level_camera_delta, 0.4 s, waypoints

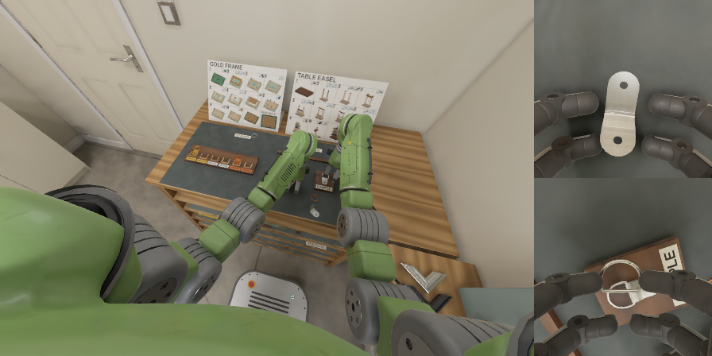R 277 625 440, 0 100 -1, -55 -1 -84, 25, tips 18 -22 131, 18 19 131, -18 12 128, -18 -12 128. L 116 676 421, 0 100 0, 25 0 97, 36, tips 18 26 131, 18 -26 131, -18 -23 130, -18 23 130. Base. Camera 1508, 0 83 56, 100 0 0

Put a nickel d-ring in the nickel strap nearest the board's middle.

R486501498500497500485t500504498i500494497m500500500r500500500 L493491502500500500501t500501500i500499500m500498500r500502500 B500500500
